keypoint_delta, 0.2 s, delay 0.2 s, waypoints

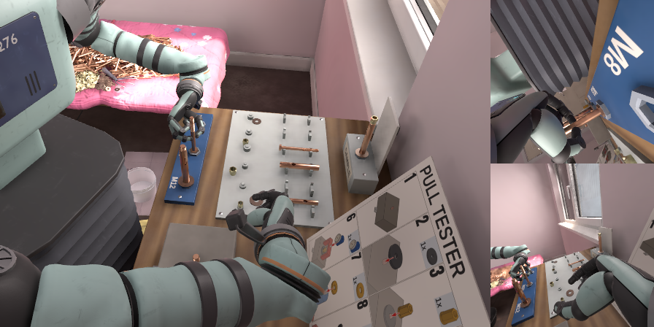R 25 492 377, -59 57 57, 70 0 71, 21, tips 13 16 104, 13 62 106, 5 37 62. L -92 612 655, 55 32 -77, 80 8 60, 1, tips 15 -28 90, 16 -45 92, 6 -38 53. Base. Camera 668, 3 72 69, 100 -4 0

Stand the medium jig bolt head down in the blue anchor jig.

R499500499505500505499499498t500501500i500500500m500500500 L498504499500500500507501505t501495497i501506497m500500500 B500500500
